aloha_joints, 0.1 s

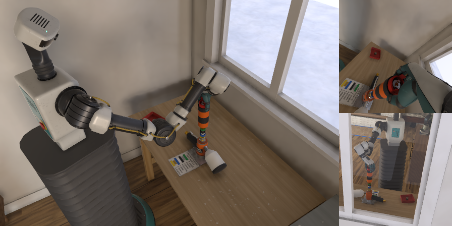R joints 46 23 83 57 -110 -50, 551 -286 380, -1 0 -100, 41 91 0, 49, tips 15 15 124, 21 79 126, 4 79 126, -13 70 121, -28 74 109. Torso joints 454. Base. Camera -222 -911 1213, 49 56 -66, 72 -69 -5
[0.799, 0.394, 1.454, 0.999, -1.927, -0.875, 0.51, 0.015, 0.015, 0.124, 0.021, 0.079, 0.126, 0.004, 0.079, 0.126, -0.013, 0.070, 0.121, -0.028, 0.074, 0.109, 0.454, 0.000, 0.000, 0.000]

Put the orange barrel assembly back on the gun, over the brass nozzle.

[0.779, 0.381, 1.356, 0.995, -1.895, -1.011, 0.36, 0.018, 0.054, 0.112, 0.020, 0.054, 0.120, 0.005, 0.065, 0.122, -0.013, 0.069, 0.121, -0.028, 0.074, 0.109, 0.454, 0.000, 0.000, 0.000]
